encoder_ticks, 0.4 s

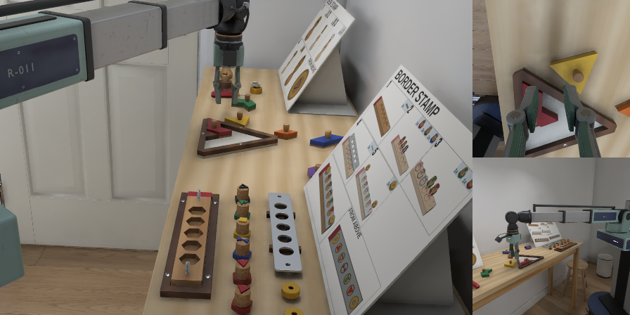R joints -12 91 185 185 0 -91 -34, 862 173 78, 0 -1 -100, 73 -69 0, 28. Torso joints 644. Base. Camera -107 -670 502, 70 58 -42, 65 -75 5
1910,3081,185,185,2045,1014,1657,28,644,0,0,2048

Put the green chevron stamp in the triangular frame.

1899,3082,243,243,2045,1013,1668,28,644,0,0,2048
